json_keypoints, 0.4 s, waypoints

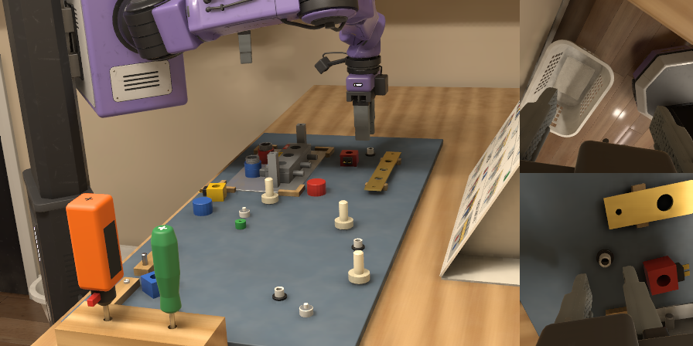R 483 -175 63, 0 0 -100, -65 -76 0, 34. L 430 363 136, 0 0 -100, -34 -94 0, 94. Base. Camera -254 -1606 558, 31 89 -34, 93 -36 -7
{"right": {"points": [483.2, -174.9, 182.5, 500.6, -154.7, 62.5, 466.1, -195.6, 62.5]}, "left": {"points": [430.3, 363.1, 256.1, 410.9, 309.5, 136.1, 449.9, 416.7, 136.1]}, "base": [0.0, 0.0, 0.000]}

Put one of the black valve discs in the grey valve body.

{"right": {"points": [490.4, -183.5, 149.7, 507.7, -162.4, 29.8, 473.2, -203.4, 29.6]}, "left": {"points": [430.4, 363.0, 256.0, 411.0, 309.5, 136.0, 450.0, 416.6, 136.1]}, "base": [0.1, 0.0, 0.001]}
